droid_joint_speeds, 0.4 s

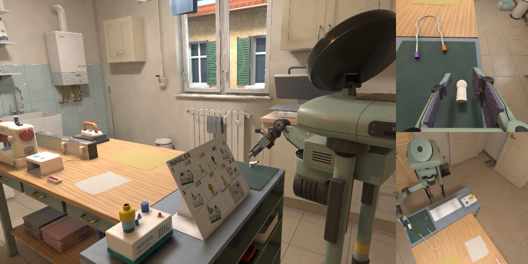R joints 87 75 -61 91 -94 79 -18, 753 -359 890, 63 18 -75, 28 -96 0, 44. Torso joints 575. Base. Camera -123 808 1382, 73 -64 -24, -66 -75 -3

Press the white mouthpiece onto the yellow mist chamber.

[0.07, -0.09, -0.06, 0.07, -0.04, -0.03, -0.01, 0.63, 0.000, 0.000, 0.000, 0.000]
